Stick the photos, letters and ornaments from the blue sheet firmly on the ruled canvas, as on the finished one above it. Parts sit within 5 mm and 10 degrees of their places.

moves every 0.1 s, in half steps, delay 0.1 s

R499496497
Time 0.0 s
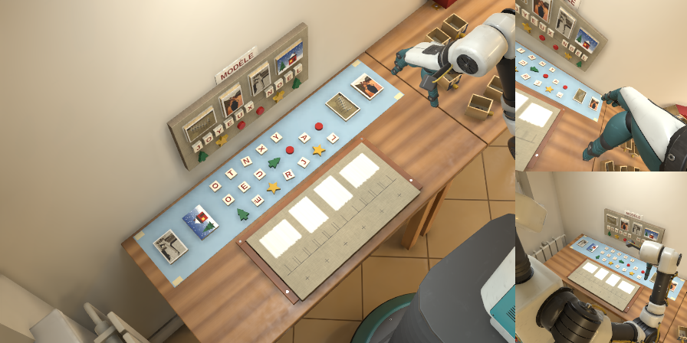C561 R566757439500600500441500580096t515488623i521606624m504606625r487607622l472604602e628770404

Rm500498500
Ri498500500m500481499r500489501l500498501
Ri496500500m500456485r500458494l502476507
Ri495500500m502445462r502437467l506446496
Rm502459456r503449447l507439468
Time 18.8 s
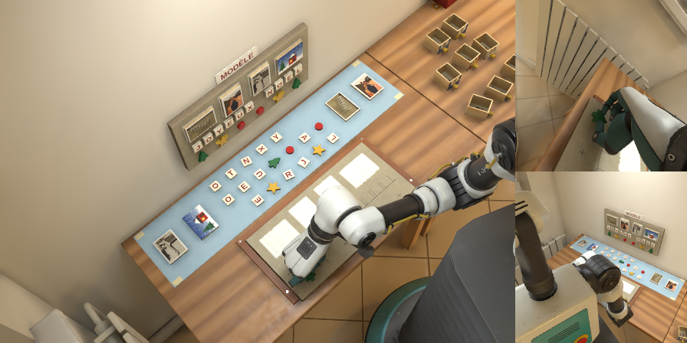C561 R503816353500600500425501434005t517533606i518561608m506544563r490543556l478541552e593789393

hold
R499498497
R497498496
hold
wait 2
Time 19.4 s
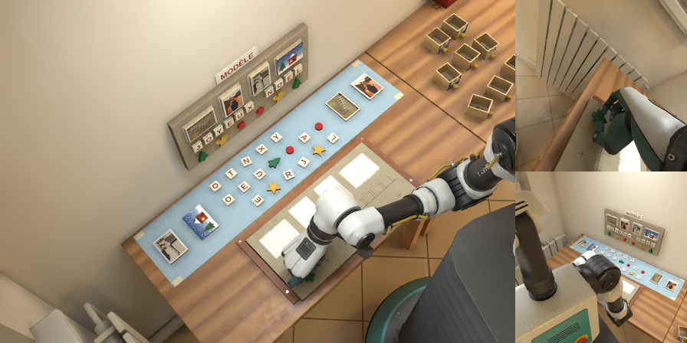C561 R503817353500600500425501434005t517533606i518561608m506544563r490543556l478541552e592789392

R501510498501496503500
R502520496503494504500
R502520496
R500510496
R499504497500498500500
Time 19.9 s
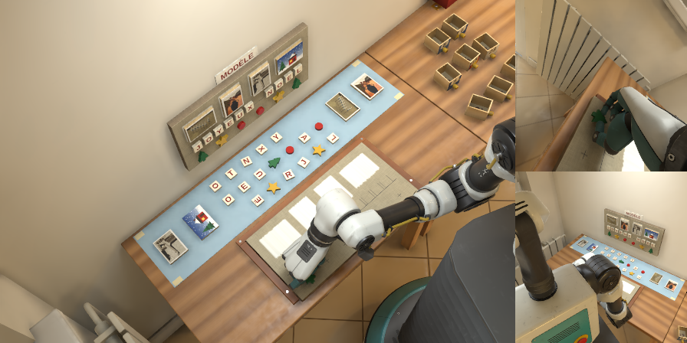C561 R503820352499600501427500432005t517533606i518561608m506544563r490543556l478541552e593790391

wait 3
Rt500503499i500497499
Rt500501500i500499500
Rt500498500i500502500
Rt500495501i500504500
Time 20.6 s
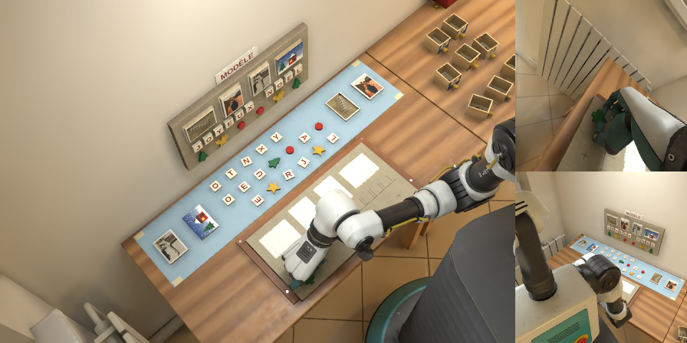C561 R503820352499600501427500432005t517533606i518562608m506544563r490543556l478541552e593790391

hold
R501496498t500498500m500500501r500500501l500500501
Rm500499505r500499502
Rm500500506r500498506l501498505
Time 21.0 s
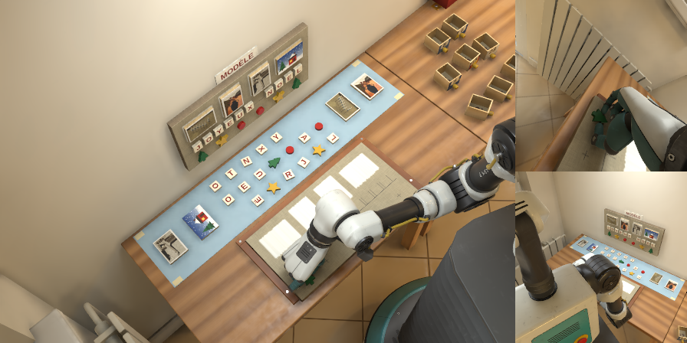C561 R503821352499600501427500432012t517528607i518565608m506544563r490543556l478541552e593790392

R501492498503500499500m500500506r500499504l500499504
R501484498505500496500t500499500m500500506l500499502
R507480504507500495500r500500502l500500502
R518484512508500493500m500500503
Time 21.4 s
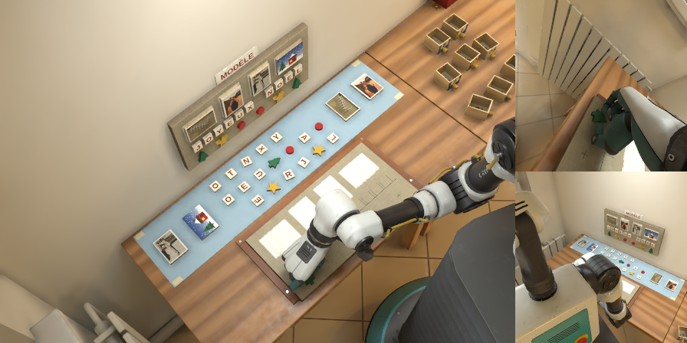C561 R503819352500600502427502432011t517529606i518565608m506544571r490541561l478540556e593790391

R520492513507500492500r500500502
R512496507m500500501r500500502l500500502
R504498500r500500502
Rr500500502
